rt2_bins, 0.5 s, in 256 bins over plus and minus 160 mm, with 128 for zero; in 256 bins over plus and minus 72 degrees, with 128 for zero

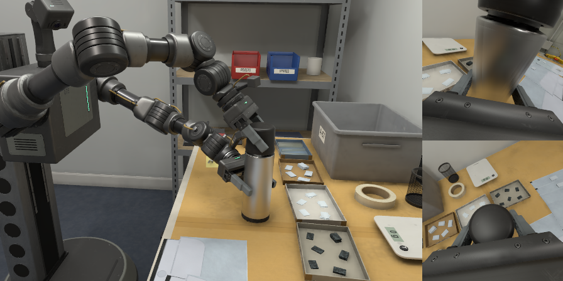R 749 -272 975, 68 -20 -71, -28 -96 0, 73. L 742 -277 848, 61 -76 -21, -78 -63 0, 74. Camera 671 -1084 1275, -7 93 -35, 100 8 2

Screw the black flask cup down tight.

0 127 126 128 128 128 110 122 128 128 128 128 128 128 122
